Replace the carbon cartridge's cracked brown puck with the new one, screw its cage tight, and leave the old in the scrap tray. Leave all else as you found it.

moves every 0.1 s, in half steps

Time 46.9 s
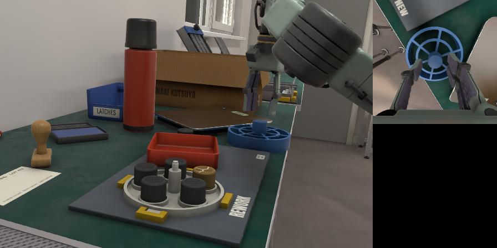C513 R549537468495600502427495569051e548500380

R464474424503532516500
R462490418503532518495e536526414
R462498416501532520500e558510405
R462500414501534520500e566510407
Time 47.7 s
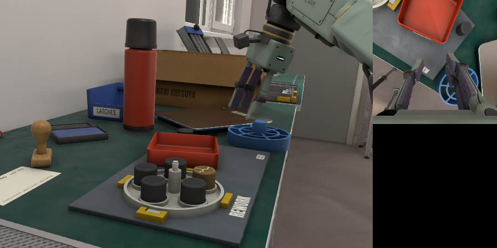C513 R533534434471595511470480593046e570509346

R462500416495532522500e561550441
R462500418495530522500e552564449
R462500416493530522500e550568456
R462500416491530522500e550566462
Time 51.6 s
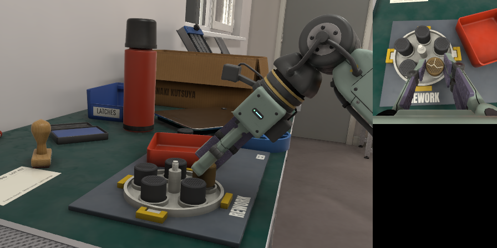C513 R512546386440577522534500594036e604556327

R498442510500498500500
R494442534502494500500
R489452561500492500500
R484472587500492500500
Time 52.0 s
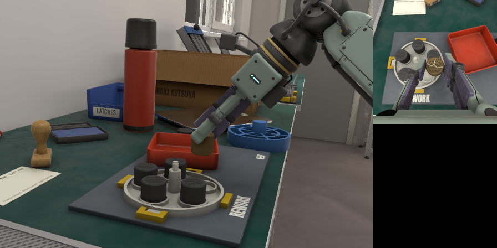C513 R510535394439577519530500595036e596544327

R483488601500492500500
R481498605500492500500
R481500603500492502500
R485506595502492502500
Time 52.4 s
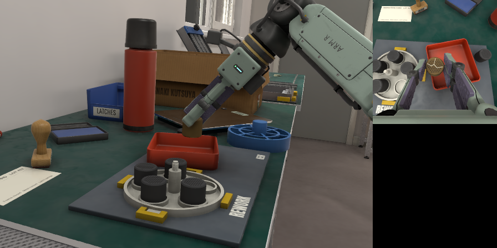C513 R507535413438577516525500597036e580532334

R488512581502494502500
R491518553500496500500
R493520530500498500500
R498514510
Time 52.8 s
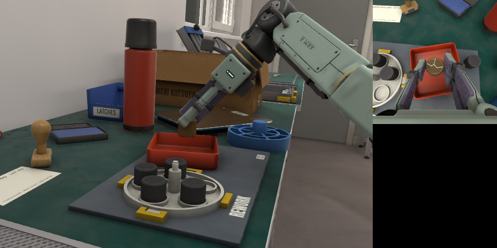C513 R505538426437577514521500598036e571528340

hold
hold
hold
R496512502
R494526504
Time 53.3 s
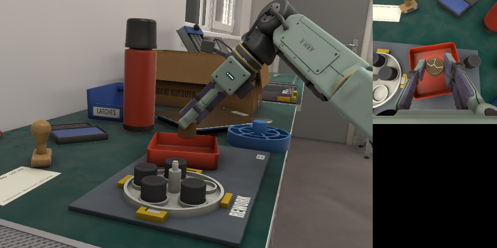C513 R504539426437577514521500598036e571529340

R496542506
R500548502
R500542500
R500530500
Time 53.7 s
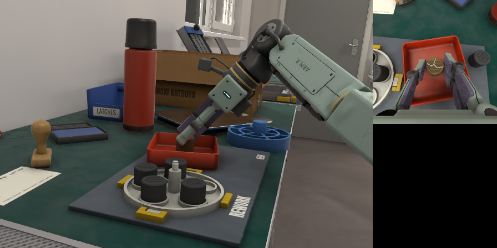C513 R504548427437577514522500598036e571534339

R500514500
hold
hold
R500500500500502500510
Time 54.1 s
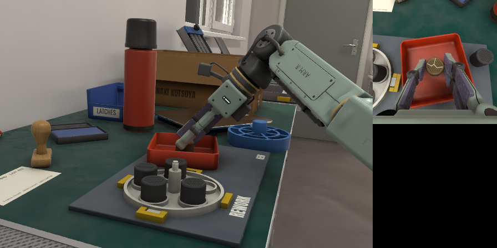C513 R504550427437576514522500598036e572535339

hold
R500498500500500500500
hold
hold
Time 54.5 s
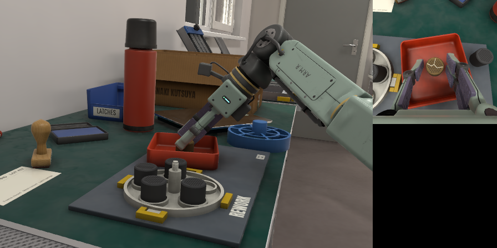C513 R504550427437576514522500598046e572535339

hold
R500488500
R500474500500502498500
R500462504500510496500
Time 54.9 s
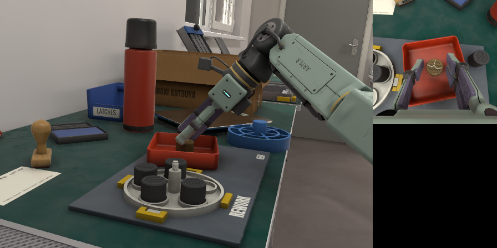C513 R504546427438577515523500597046e571534339

R500460508498518496500
R499464520496528494500
R499474530496534494507
R498484538498538494500
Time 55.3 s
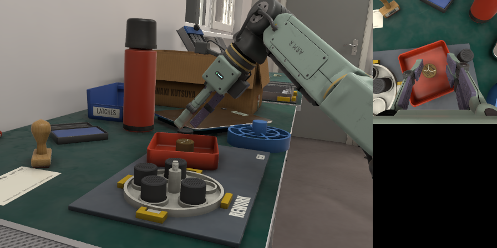C513 R504539432445580525543501590050e569531341

R498490542500538496500
R498496542500538496500
R500498544500538498500
R500500542502538500500
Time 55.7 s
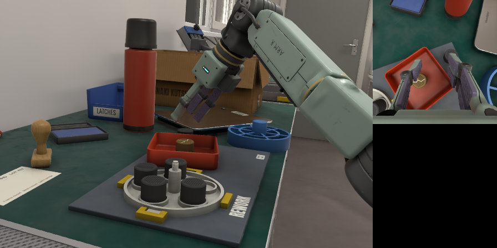C513 R504539439455581537563500577053e564533345

R500500544504538502500e475532521
R500502544504538502500
R500504542506536504500
R500506538506534504500
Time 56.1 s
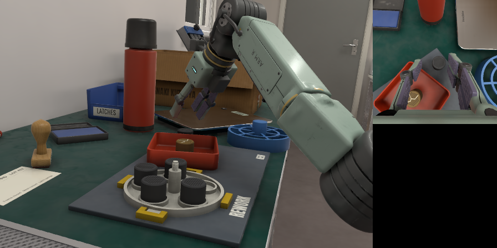C513 R504539450467579552584499555053e559539350

R499508530506528504500
R499510522504522504500
R499510512502514504500
R500504504502506502500
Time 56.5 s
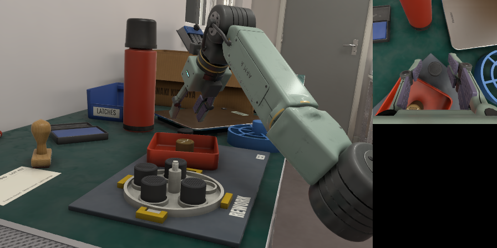C513 R504541453473577558591500543053e557544352

hold
R500500500
hold
R500502500
R498512502
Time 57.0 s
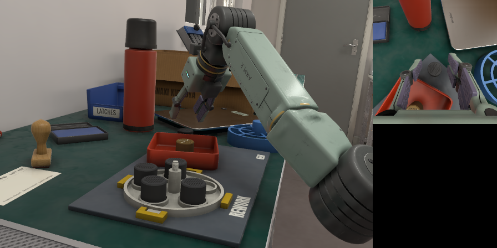C513 R504541454473577558591500542053e557544352

R498524502
R498536502
R500542500
R500536500
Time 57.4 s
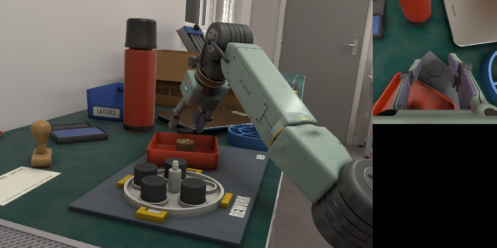C513 R503548454473577558591500542053e558549352

R500524500
R500512500
hold
hold
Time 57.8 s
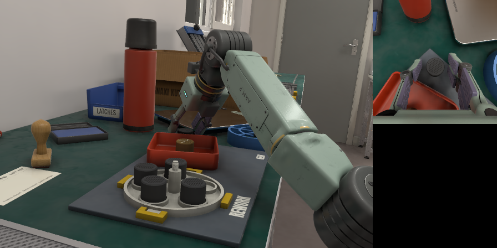C513 R503551454473577558591500542053e559551351

R500500500500500500460
R500500500500500500460
R500500500500500500460
R500500500500500500460
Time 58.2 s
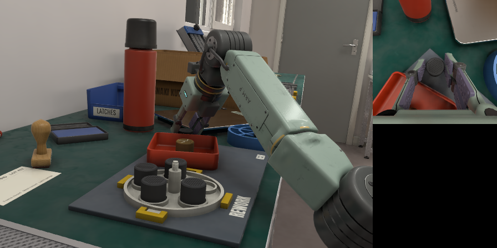C513 R503551454473577558591500542037e559551351

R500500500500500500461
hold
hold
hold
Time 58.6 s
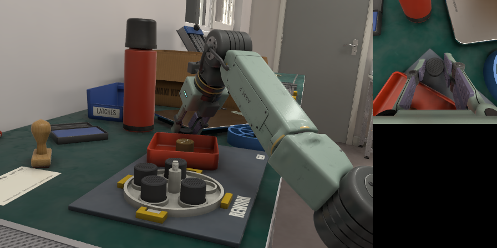C513 R503551454473576558591500542036e559551351

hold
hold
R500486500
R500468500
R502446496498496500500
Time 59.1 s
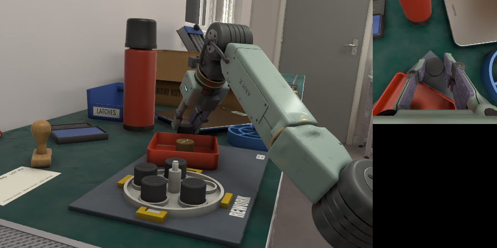C513 R503548454473577558591500542036e558549352

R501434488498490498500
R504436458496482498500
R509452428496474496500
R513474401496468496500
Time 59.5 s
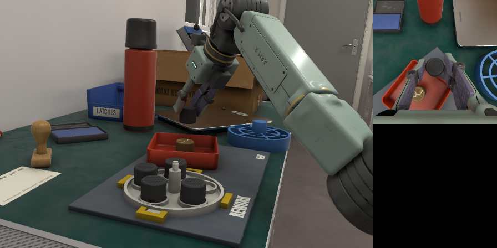C513 R505535443466579552583500556037e560539348

R515490389496466496500
R514500381496464498500
R514500381498464500500
R514502383498464500500
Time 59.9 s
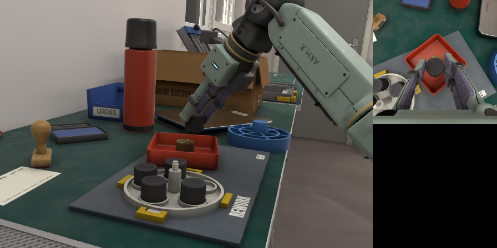C513 R508535419455579540566500575036e575539336

R514500381500464500500e578518458
R514502381500464502500e576526464
R515506387502466504500e575526472
R513516397502468504500
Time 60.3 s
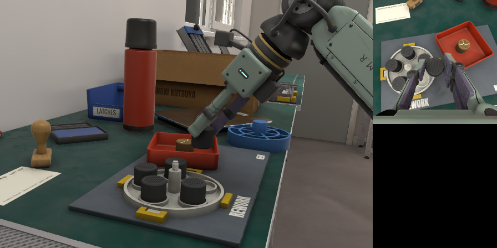C513 R510535398445578530548500588036e592544329

R510528417502472504500
R506536450500480502500
R501532480500490502500
R500520496
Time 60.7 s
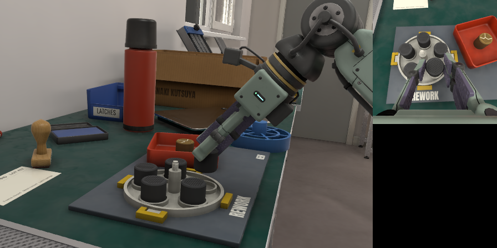C513 R512542386440577522534500594036e602551326

R500508500500498500500
R500500500
hold
R500502500
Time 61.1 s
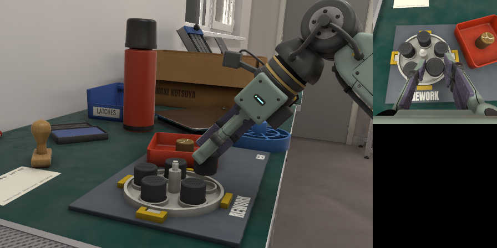C513 R512542386440577522534500594036e602552327

R500510502
R500522502
R498530500
R498530500
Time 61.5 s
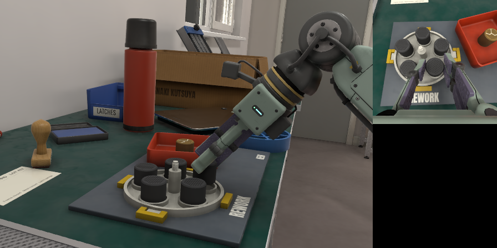C513 R512547386440577522534500594036e603555327

R500524500
R502518500
hold
R500504500
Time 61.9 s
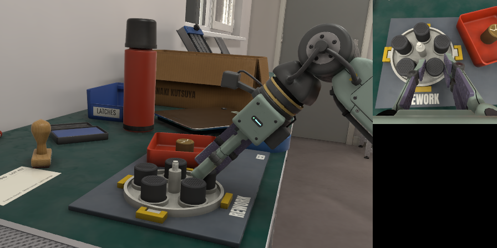C513 R512550386439576522534500594036e605558327

hold
hold
R500502500500502500510
R500500500500502500508
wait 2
